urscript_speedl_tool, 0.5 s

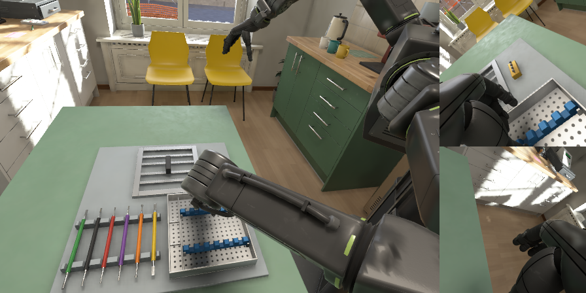R 80 220 795, 0 100 0, -83 0 56, 81, tips 13 -10 103, 18 89 104, 3 90 105, -11 90 102, -24 88 86. L 20 416 342, 8 100 5, 19 3 -98, 38, tips 13 -7 106, 18 -75 107, 4 -39 87, -8 -34 55, -18 -33 50. Base. Camera 481, 6 61 79, 100 -9 0

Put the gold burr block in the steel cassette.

speedl(in_tool([0.000, 0.000, 0.000, 0.00, 0.00, 0.00]), a=5) # right
rq_move(0) # right
set_thumb([0.000, 0.000, 0.000]) # right
set_index([0.000, 0.000, 0.000]) # right
set_middle([0.000, 0.000, 0.000]) # right
set_ring([0.000, 0.000, 0.000]) # right
set_little([0.000, 0.000, 0.000]) # right
speedl(in_tool([0.000, -0.003, 0.000, 0.00, 0.00, 0.00]), a=5) # left
rq_move(65) # left
set_thumb([0.000, 0.008, -0.001]) # left
set_index([-0.008, 0.001, -0.001]) # left
set_middle([0.001, -0.001, -0.017]) # left
set_ring([0.000, 0.000, 0.000]) # left
set_little([0.000, 0.000, 0.000]) # left
set_base([0.000, 0.000, 0.000])
